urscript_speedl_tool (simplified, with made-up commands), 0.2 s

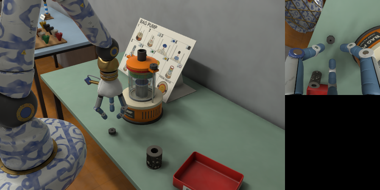R -110 571 786, 0 100 0, 81 0 59, 40, tips 0 -28 147, 24 14 146, -24 14 147. Base. Camera 665, 0 53 85, 100 0 0

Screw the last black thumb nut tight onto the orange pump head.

speedl(in_tool([-0.011, -0.018, 0.104, 0.01, 0.00, -0.49]), a=5)
rq_move(182)
set_thumb([0.000, 0.000, 0.000])
set_index([0.000, 0.000, 0.000])
set_middle([0.000, 0.000, 0.000])
set_base([0.000, 0.000, 0.00])
